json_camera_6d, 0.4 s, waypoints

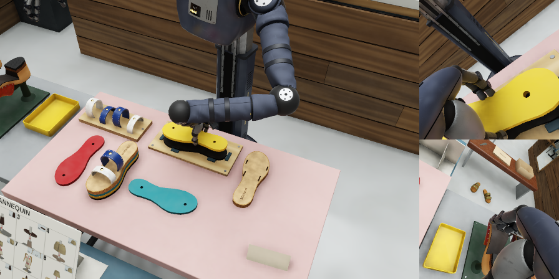R -546 -440 1397, -1 69 73, -60 58 -55, 96, tips 15 -12 123, 21 106 124, 4 106 125, -13 107 122, -28 104 102. L -34 -15 1428, -2 67 74, -40 67 -62, 53, tips 15 -12 124, 24 -78 125, 7 -82 125, -9 -40 60, -19 -36 58. Base. Camera 1919, 1 -69 -73
{"right": {"position": [-0.546, -0.440, 1.397], "rotation": [0.797, 0.443, -0.411, -0.604, 0.575, -0.552], "gripper": 0.096, "thumb": [0.015, -0.012, 0.123], "index": [0.021, 0.106, 0.124], "middle": [0.004, 0.106, 0.125], "ring": [-0.013, 0.107, 0.122], "little": [-0.028, 0.104, 0.102]}, "left": {"position": [-0.034, -0.015, 1.428], "rotation": [0.915, 0.308, -0.259, -0.402, 0.672, -0.621], "gripper": 0.053, "thumb": [0.015, -0.012, 0.124], "index": [0.024, -0.078, 0.125], "middle": [0.007, -0.082, 0.125], "ring": [-0.009, -0.040, 0.060], "little": [-0.019, -0.036, 0.058]}, "base": [0.000, 0.000, 0.000]}

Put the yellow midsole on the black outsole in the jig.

{"right": {"position": [-0.546, -0.440, 1.397], "rotation": [0.797, 0.443, -0.411, -0.604, 0.575, -0.552], "gripper": 0.096, "thumb": [0.015, -0.012, 0.123], "index": [0.021, 0.106, 0.124], "middle": [0.004, 0.106, 0.125], "ring": [-0.013, 0.107, 0.122], "little": [-0.028, 0.104, 0.102]}, "left": {"position": [-0.034, -0.012, 1.430], "rotation": [0.916, 0.308, -0.258, -0.401, 0.672, -0.622], "gripper": 0.038, "thumb": [0.016, -0.040, 0.119], "index": [0.023, -0.065, 0.123], "middle": [0.006, -0.067, 0.122], "ring": [-0.009, -0.040, 0.060], "little": [-0.018, -0.037, 0.059]}, "base": [0.000, 0.000, 0.000]}
